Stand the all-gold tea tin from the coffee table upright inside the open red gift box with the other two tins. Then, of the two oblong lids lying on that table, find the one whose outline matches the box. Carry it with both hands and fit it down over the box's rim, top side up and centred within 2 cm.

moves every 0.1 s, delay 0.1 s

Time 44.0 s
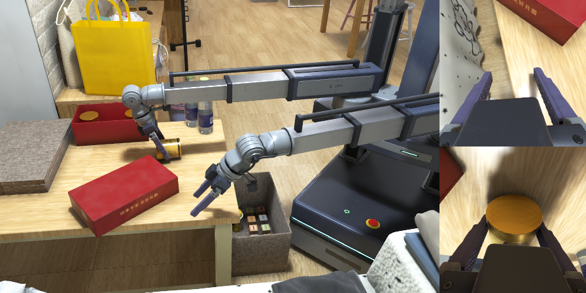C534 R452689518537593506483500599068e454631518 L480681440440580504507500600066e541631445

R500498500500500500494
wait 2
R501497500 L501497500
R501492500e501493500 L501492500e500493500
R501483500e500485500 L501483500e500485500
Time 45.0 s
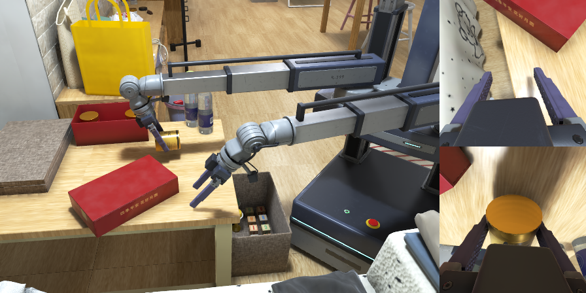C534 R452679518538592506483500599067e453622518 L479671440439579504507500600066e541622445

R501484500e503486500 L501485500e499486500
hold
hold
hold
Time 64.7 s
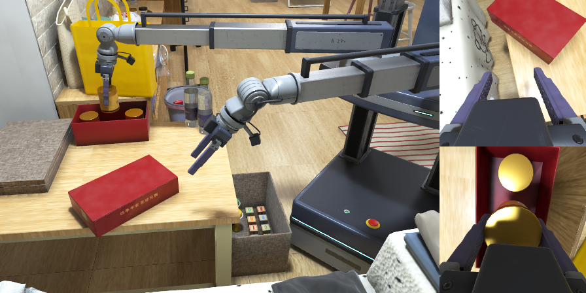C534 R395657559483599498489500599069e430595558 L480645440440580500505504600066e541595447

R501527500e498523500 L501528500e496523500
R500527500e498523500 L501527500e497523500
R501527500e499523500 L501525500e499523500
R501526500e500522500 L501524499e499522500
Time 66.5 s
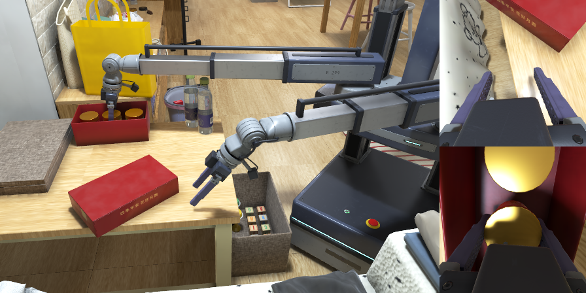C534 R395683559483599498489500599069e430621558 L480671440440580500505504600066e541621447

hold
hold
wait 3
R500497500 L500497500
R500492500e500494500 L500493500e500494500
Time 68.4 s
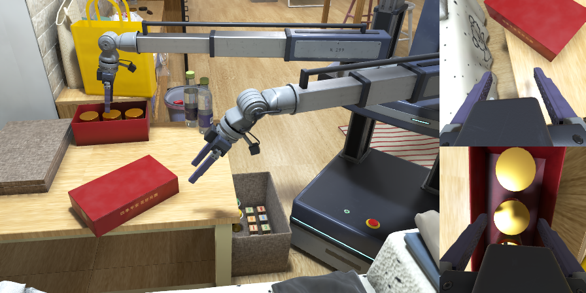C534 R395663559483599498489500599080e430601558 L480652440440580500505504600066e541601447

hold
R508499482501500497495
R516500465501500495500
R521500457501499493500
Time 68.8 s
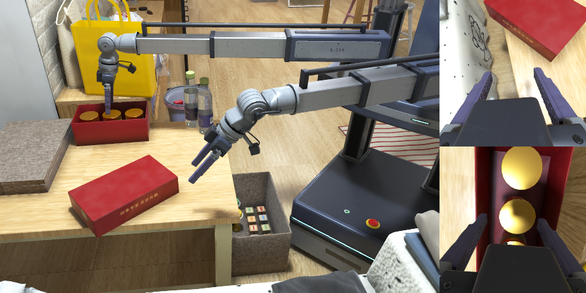C534 R397664554486599499489500599080e431601556 L480652440440580500505504600066e541601447

R520499463501500493500
R512498476500500496495 L500498499
R504498491500500499495
R501498499500500500495 L501498500
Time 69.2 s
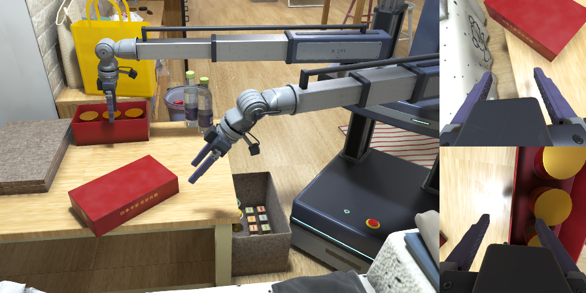C534 R403664541493600499489500599070e432601542 L479652440440580500505504600066e541601447

R501498500500500500495
R501498500500500500495
R500498500500500500495
R500498500500500500495
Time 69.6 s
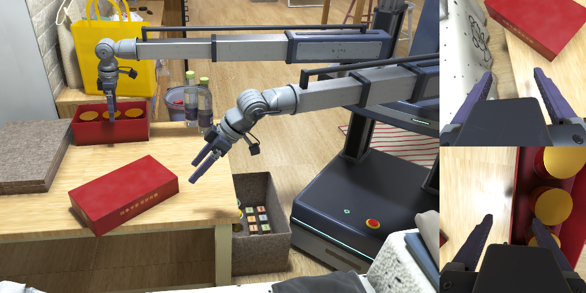C534 R403664541493600500489500599060e432601542 L480651440440580500505504600066e542601447

R501498500500500500495
R501498500500500500495
R500498500500500500495
R500498500500500500495
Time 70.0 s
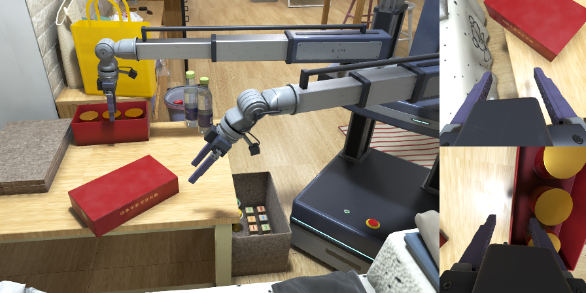C534 R403664541493600500489500599050e432601542 L480651440440580500505504600066e542601447

R501498500500500500495
R501498500500500500495
R500498500500500500495
R500498500500500500495
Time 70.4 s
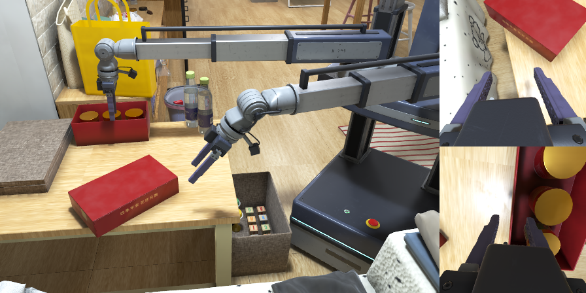C534 R403664541493600500489500599040e432601542 L480651440440580500505504600066e542601447

R500498500500500500495
R501498500500500500495
R501498500500500501495
R501498500500500501495
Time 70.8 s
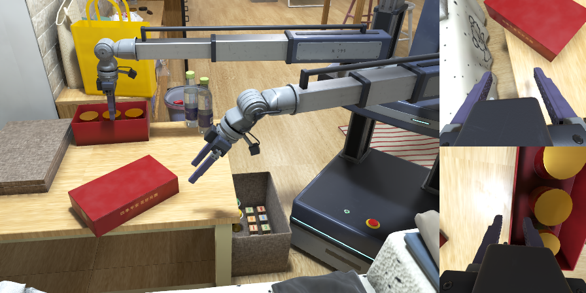C534 R403664541494600500489500599030e432601542 L480652440440580500505504600066e542601447

R500500500500500500496 L501501499
R500507500e498509501 L500508499e500509500
R501516500e499517501 L500516500e499517500
R501521500e500522500 L501522500e499522501
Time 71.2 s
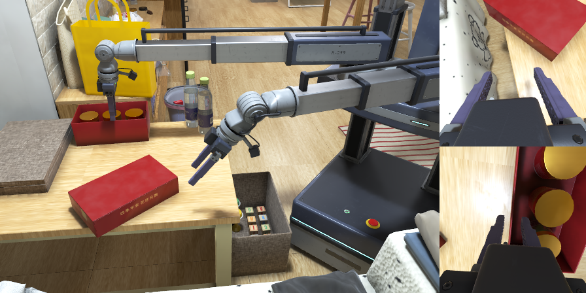C534 R402667541493600499489500599026e432603542 L479654440440580500505504600066e541603447

R501521499e500523500 L501521500e500523501
R500516499e500518500 L501517500e500518500
R500507500e500509500 L501508500e500509500
hold
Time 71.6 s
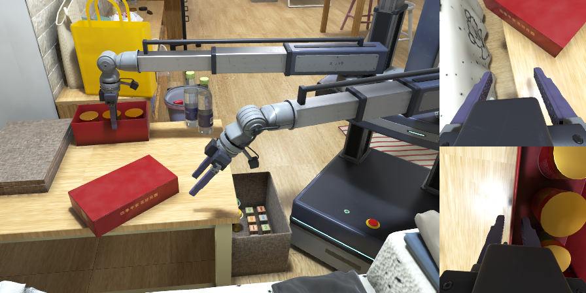C534 R402675541493600499489500599026e432612542 L480663440440580500505504600066e542612447

R501497500
hold
hold
R501498500500500500494
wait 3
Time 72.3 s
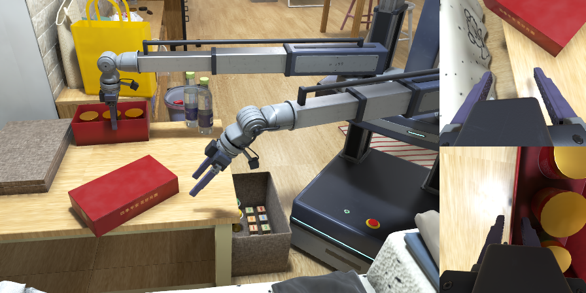C534 R403675541493600499489500599026e432612542 L480663440440580500505504600066e542612447

R500498500500500500494
R500498500500500500494
R500498500500500500494
R501498500500500501495
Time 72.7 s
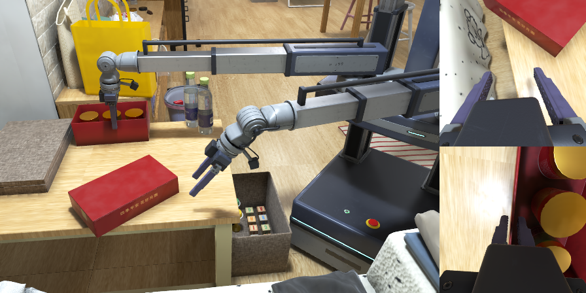C534 R402675541494600499489500599014e432612542 L480663440440580500505504600066e542612447

R501498500500500501496
R501498499500500500497
hold
R500498500500500500497
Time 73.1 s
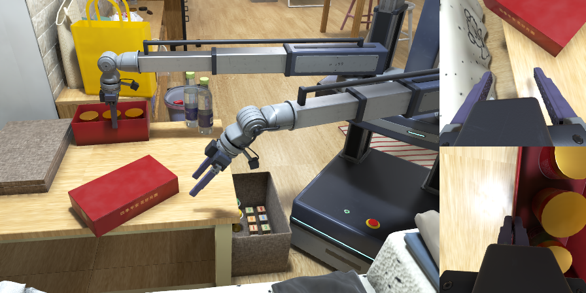C534 R403675541493600499489500599003e432612542 L480663440440580500505504600066e542612447

hold
hold
R500498500500500500504
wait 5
R511498498
R522498496500501500500
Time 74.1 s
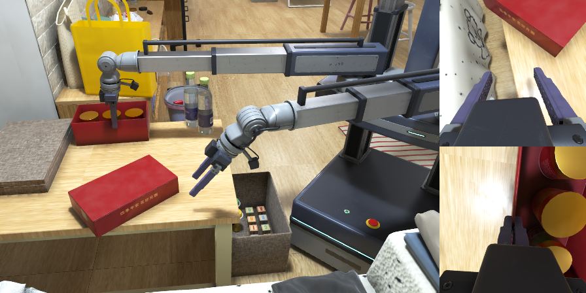C534 R403675541493600499489500599003e432612542 L480663440440580500505504600066e542612447

R528498495
R526498496500502500500
R516498497
hold
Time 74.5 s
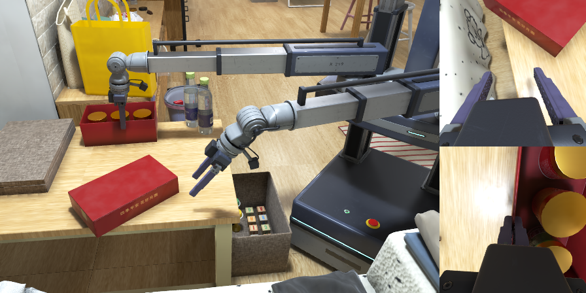C534 R412675540493600499490500600003e442612540 L480663440440580500505504600066e542612447

R501498500
hold
R501498500500500500523
hold
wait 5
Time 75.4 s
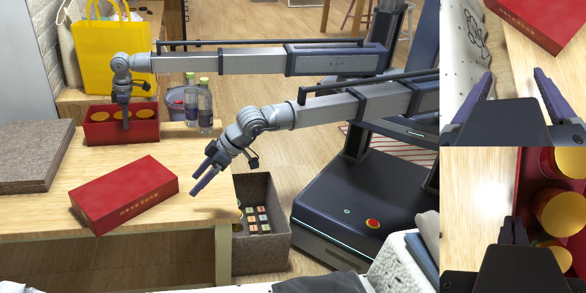C534 R413675539493600499491500600004e443612540 L480663440440580500505504600066e542612447

R500498500
hold
hold
hold
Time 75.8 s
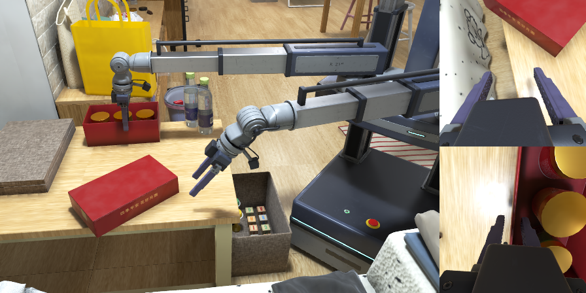C534 R413675539493600499491500600026e443612540 L480663440440580500505504600066e542612447

hold
R500496500 L500496500
R500489500e499491500 L500489500e500491500
R501480500e500483500 L500481500e500483500
R501474500e500478500 L501475500e501478500
R501475500e500477500 L501476500e500477500
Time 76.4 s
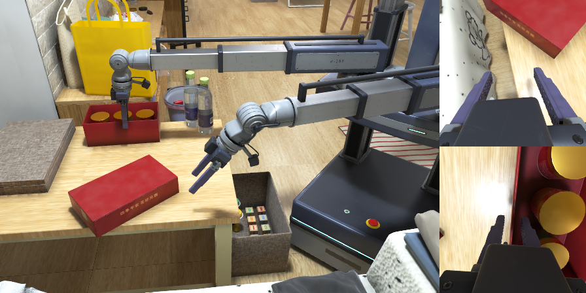C534 R413672539493600499491500600026e443609540 L479659440440580500505504600066e541609447

R500480500e499482500 L501481500e500482500
R501489500e499491500 L501489499e500491500
hold
L500499500
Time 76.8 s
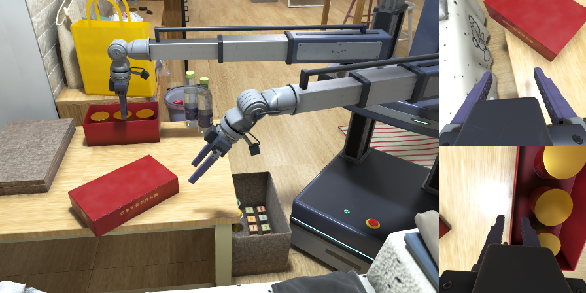C534 R413664539493600499491500600026e443601540 L480651440440580500505504600066e542601447

L500499500
hold
R500498498500500500503
R497498490499500501500 L500499502
R494498479498501502505 L498499504
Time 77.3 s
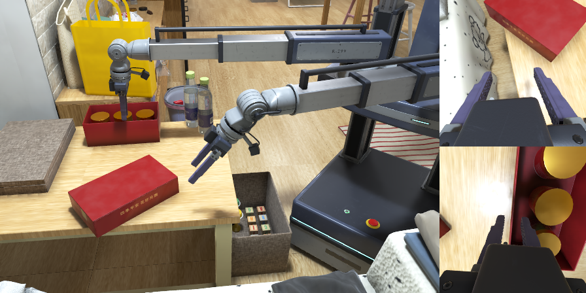C534 R413664539493600499491500600026e443601540 L479652440440580500505504600066e541601447

R491497467497501503500 L496499507
R489497458496501504504 L495498509
R487496451495501504500 L494498511
R486496449495502504503 L494498511
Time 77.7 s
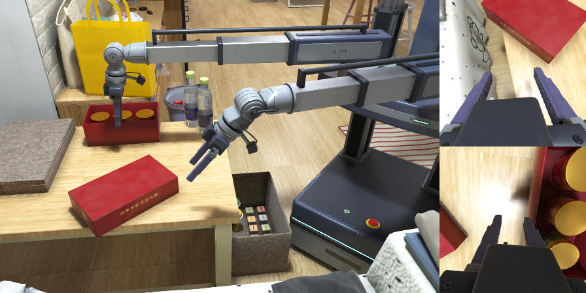C534 R409664526489599495492504600035e441601531 L478652443440580500505504600066e540601449

R486496449495502505500 L494499512
R487495450495502505504 L493499512501500500500
R488495454494502505500 L493498512
R488494455494501505503 L494498512
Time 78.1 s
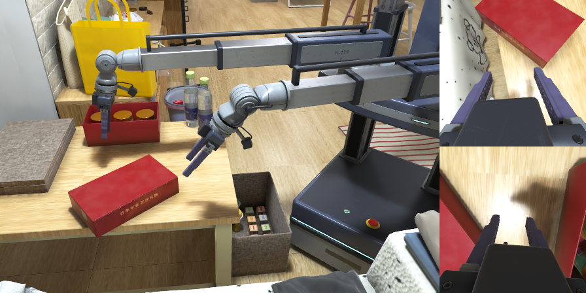C534 R403663505483598489494510599042e439601516 L475652448440580500505504600066e537601454

R489494457494501505500 L494498512
R489493460495502505504 L493498512
R489493462494502505500 L493498512
R490492463494501505503 L494498511
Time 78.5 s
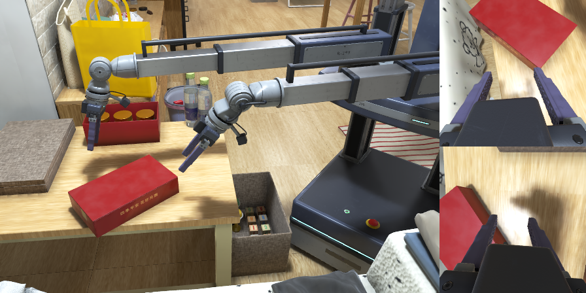C534 R398662487475595482496518598049e438602504 L472652453440580500505503600066e534602458

R491492465494501504500 L494498511
R491492466494502504504 L494498512501501500500
R491491469495502505500 L493498513
R492491470495501505503 L494498512
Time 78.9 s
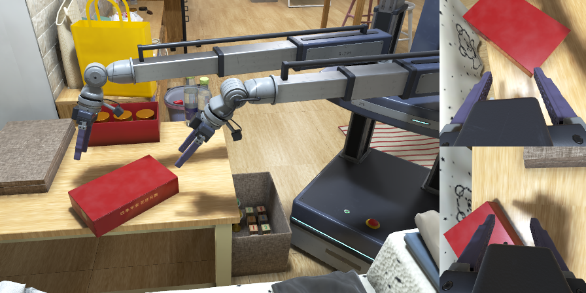C534 R393659472469592474497526597056e437602495 L469652458440580501505503600066e532602462

R493491472494501504500 L494498512
R493490475494502504504 L494498511
R494490477494502505500 L493498512
R495489478494501505500 L494498512
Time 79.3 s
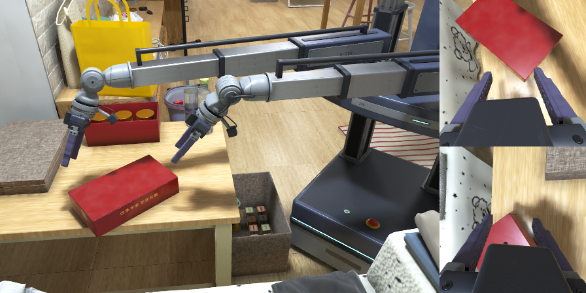C534 R389656460463587468497533594063e437602488 L466652463440580502506502600066e529602466

R495490483495501504500 L495498510
R496491486496501503503 L495498508501500500500
R498493490497501502500 L496498507
R499494494498501502500 L498498505
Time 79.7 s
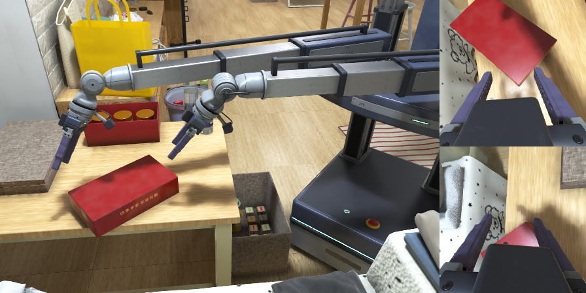C534 R387653453457582463496540592066e438602484 L463652467440580502506502600066e526602469

R500495497498500501500
hold
R501498500500500500500 L501498500
hold
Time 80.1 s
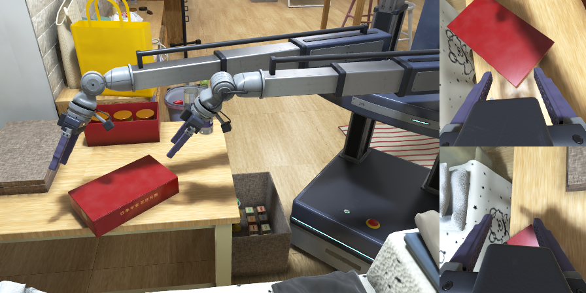C534 R386652451456580461496542591066e438602483 L463652469440580502506502600066e526602470

hold
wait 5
R501499500 L501500500
R501504500e500506500 L501504500e500506501
R501511500e500513500 L500511500e500513501
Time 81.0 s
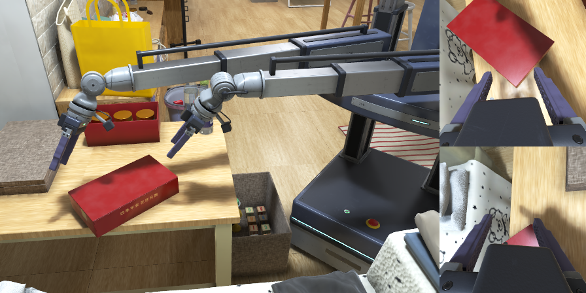C534 R386653451455581461496542591066e438602483 L463652469440580502506502600066e526602470

R501518500e499519499 L500518500e499519501
R501524500e498522498 L501524500e497522501
R501527500e496523497 L501527500e496523501
R500526499e497523498 L501527500e497523500
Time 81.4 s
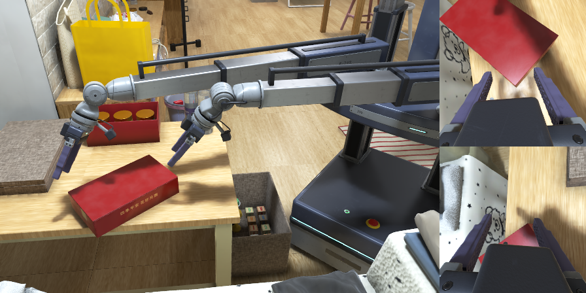C534 R387661451456581462497541591066e438609483 L463661469440580502506502600066e525609470

R500525499e498522499 L500525500e498522500
R501524500e499522500 L501524500e499522500
R501524500e500522500 L501524500e499522500
R501524500e499522500 L501524500e499522500
